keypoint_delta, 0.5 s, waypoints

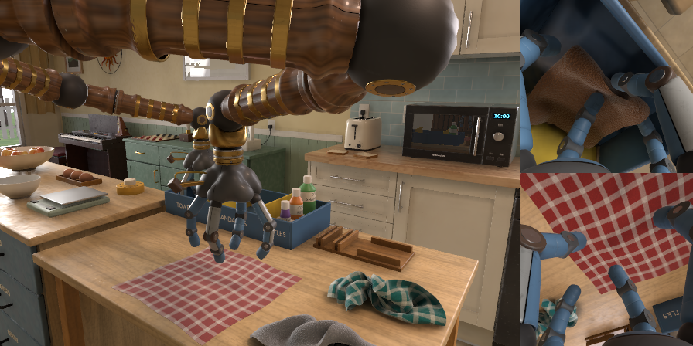R -63 329 742, 0 100 0, 37 0 93, 44, tips 0 -47 179, 85 0 179, 0 17 179, -69 0 179. L -207 393 1316, 0 100 0, -80 0 60, 21, tips 0 22 178, 83 0 179, 0 -18 179, -82 0 179. Base. Camera 437, 0 23 97, 100 0 0

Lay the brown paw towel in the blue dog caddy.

R500500500498500496501500504t500500500i500500500m500500500r499500500 L499500501493500505509500493t500508502i500500500m500499500r500500500 B500500500
